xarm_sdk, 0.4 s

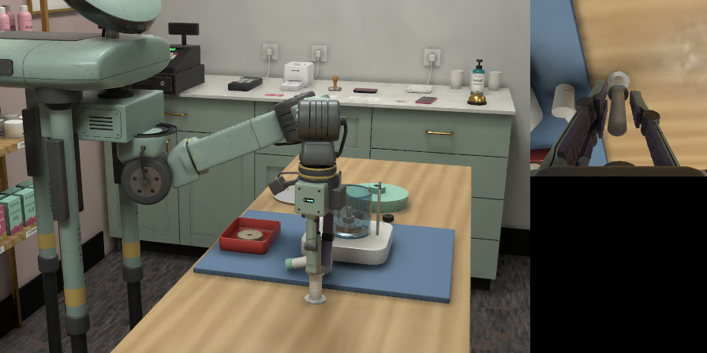R 661 -271 79, 1 1 -100, -12 -99 -1, 29. Base. Camera 879 -1408 564, -25 93 -28, 96 26 0
arm.set_servo_cartesian([660.8, -271.3, 79.2, -179.5, -0.2, -7.1])
arm.set_gripper_position(202)
base.move(0.0, 0.0, 0.0)

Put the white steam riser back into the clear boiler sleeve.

arm.set_servo_cartesian([660.8, -271.2, 79.3, -179.4, -0.3, -7.1])
arm.set_gripper_position(37)
